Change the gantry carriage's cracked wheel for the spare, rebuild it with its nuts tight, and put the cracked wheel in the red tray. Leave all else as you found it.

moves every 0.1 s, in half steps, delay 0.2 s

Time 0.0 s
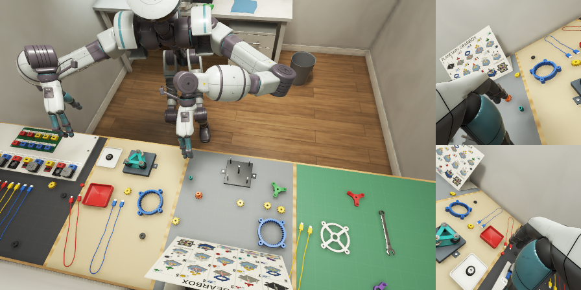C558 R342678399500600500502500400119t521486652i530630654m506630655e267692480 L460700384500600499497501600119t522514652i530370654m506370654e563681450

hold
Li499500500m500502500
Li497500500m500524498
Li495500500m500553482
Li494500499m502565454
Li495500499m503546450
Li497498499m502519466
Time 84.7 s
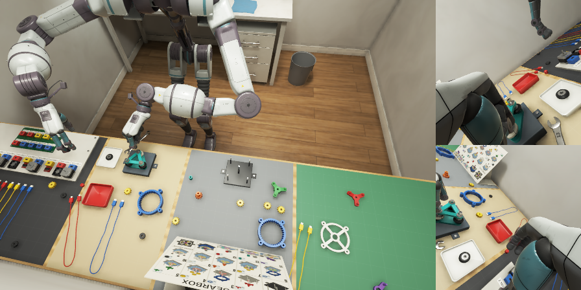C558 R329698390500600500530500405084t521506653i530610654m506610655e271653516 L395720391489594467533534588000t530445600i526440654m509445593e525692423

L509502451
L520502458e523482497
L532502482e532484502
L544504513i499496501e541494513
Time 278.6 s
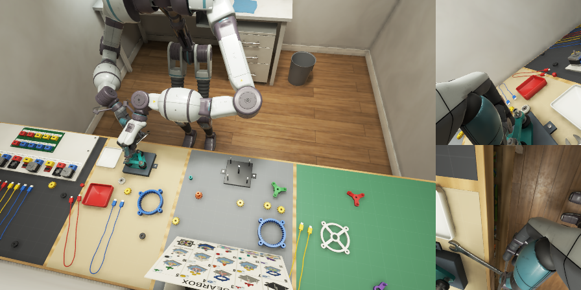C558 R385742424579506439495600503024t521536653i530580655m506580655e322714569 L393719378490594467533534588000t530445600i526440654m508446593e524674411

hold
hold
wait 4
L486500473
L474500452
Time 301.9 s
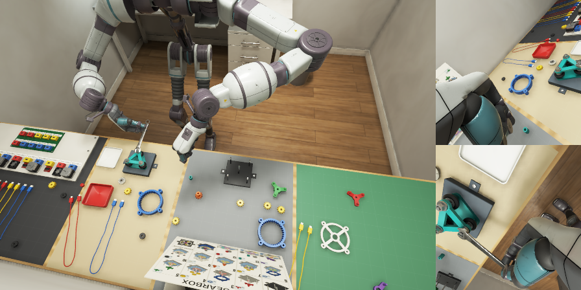C558 R400717415598510480492599509000t522548653i529568654m506566654e304708527 L462698366501600499561500579000t530446600i526440654m508446593e582634437

R494500502t500515494
R497498513500498500500t500515495
R498492523i500489496m501495498
R496482527
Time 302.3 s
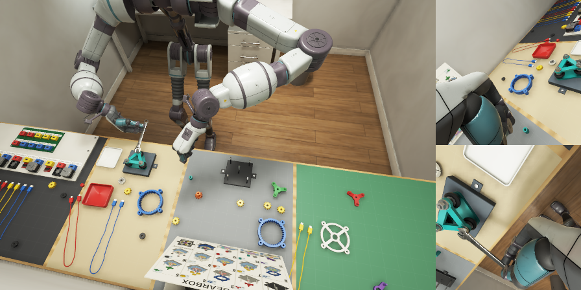C558 R399717415598510485492599509000t522548653i530568654m506565654e302707525 L462698366501600499561500579000t530446600i526440654m508446593e582634437

R495476525
R490478513498496501500
R482484499498490501500
R468492482499482498500
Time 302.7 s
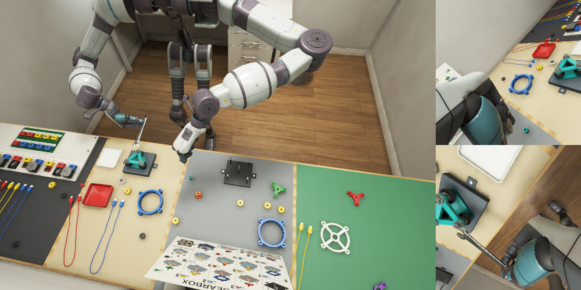C558 R398713421598510485491599509000t522548653i531568654m506566654e300704528 L462698366500600499561500579000t530446600i526440654m508446593e582634437

R456500474499476498500
R445504467497472500500
R439504462497468500500
R434502460497464500500
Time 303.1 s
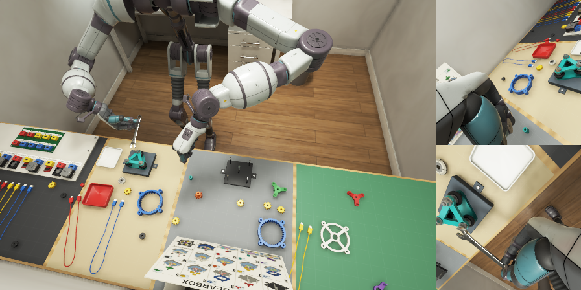C558 R391712418600510499490599507000t522548653i531568654m506566654e298701524 L462698366501600499561500579000t530446600i526440654m508446593e582634437

R434502460496464498500
R439504462496466498500t499514496m500494497
R444504466497468500500e497476433
R456504471498474501500e486462442
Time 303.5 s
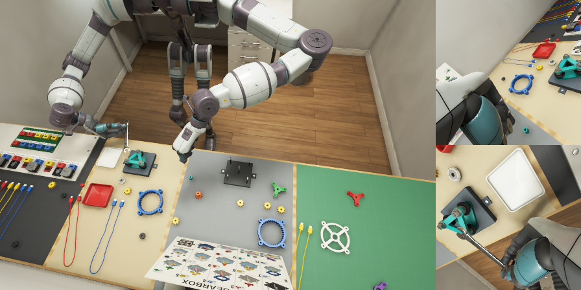C558 R377712411597509523490600502000t522548653i531568654m506566654e297698511 L462698366501600499561500579000t530446600i526440654m508446593e581634437

R467506475498482501500e482458455
R483516483498490501500e485466471
R494524487498494501500e495484481
R502520493
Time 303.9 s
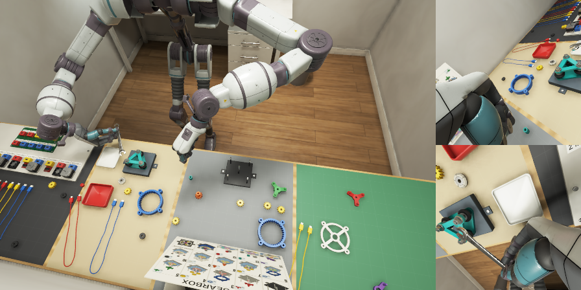C558 R368714406592509538490600500000t522548654i531568654m506566654e295692499 L462698365501600499561500579000t530446600i526440654m508446593e581634437

Rt499512496i499491496m500495497
Rt499510496i499492497
Rt499509497
R500500500t499510497
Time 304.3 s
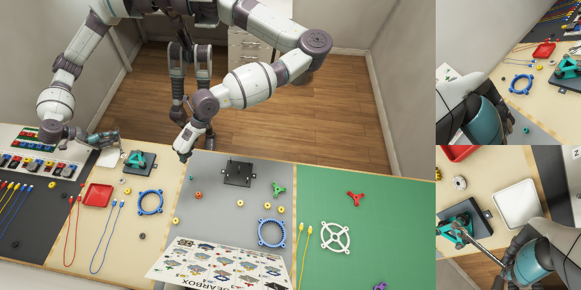C558 R368717405591509540490600499000t522548654i530568654m506566654e294690496 L462698365501600499561500579000t530446600i526440654m508446593e581634437

R502504496t499509497m500496498
R504506492500498500500t499510497
R505506491500496500500
R505504491
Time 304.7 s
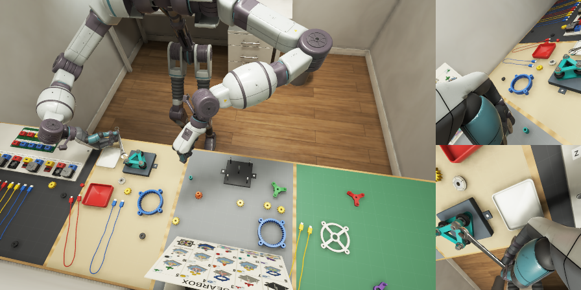C558 R368717404591510540490599499000t522547653i530568654m505565654e295690496 L462698366500600499561500579000t530446600i526440654m508446593e582634437

R505504491t499512496i499491496m501496498
R507502489t499514495i499489496m501495498
R500500500t500515495
hold
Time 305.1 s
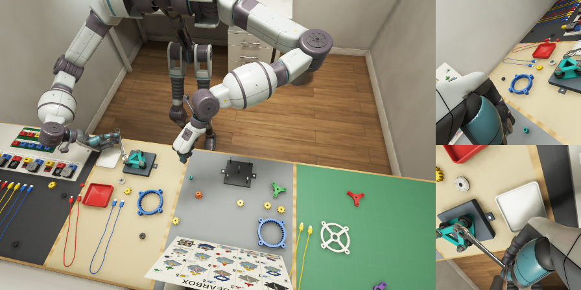C558 R369718403590510542490599499000t521547653i529568654m506566654e296691493 L462698366501600499561500579000t530446600i526440654m508446593e582634437

hold
Rt502515495m500495497
hold
hold
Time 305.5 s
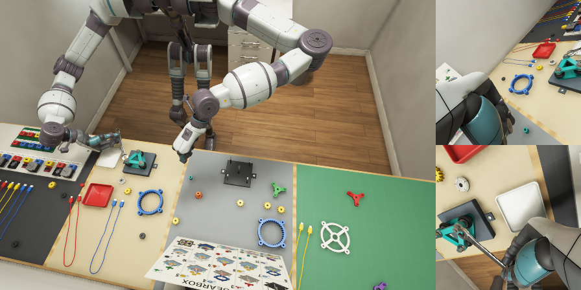C558 R369718403590510542490599499000t520547653i529568654m506566654e296691493 L462698365500600499561500579000t530446600i526440654m508446593e582634437

R498498501
R495498507
R492498512
R493498511
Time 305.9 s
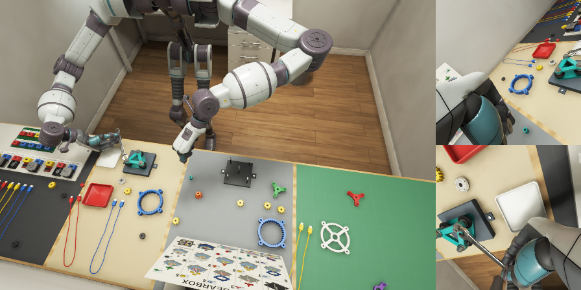C558 R369718403590510541490599499000t521547653i529568654m505565653e296691493 L462698366500600499561500579000t530446600i526440654m508446593e582634437

R495498504
hold
hold
hold
